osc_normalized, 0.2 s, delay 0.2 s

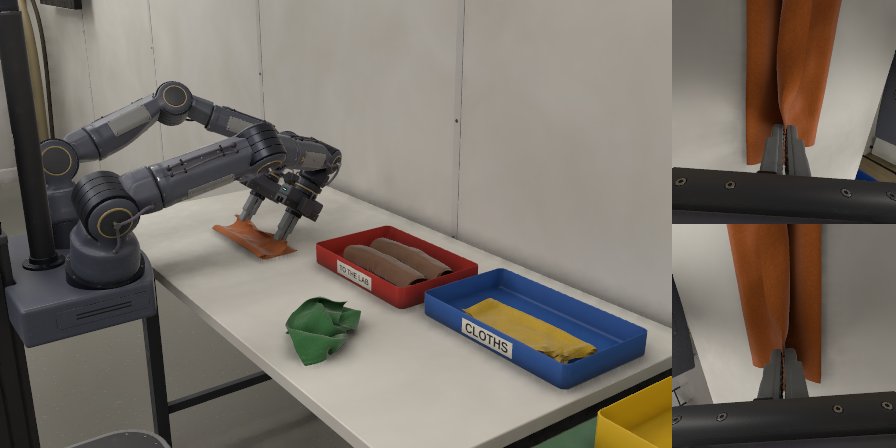R 516 -80 834, -59 0 -81, 81 0 -59, 3. L 515 107 834, -59 0 -81, -80 0 59, 3. Base. Camera -366 -1703 1504, 51 79 -33, 84 -55 -2

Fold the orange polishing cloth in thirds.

[0.000, 0.000, 0.000, 0.000, 0.000, 0.000, 0.94, 0.000, 0.000, 0.002, -0.001, 0.005, 0.001, 0.94, 0.000, 0.000, 0.000]
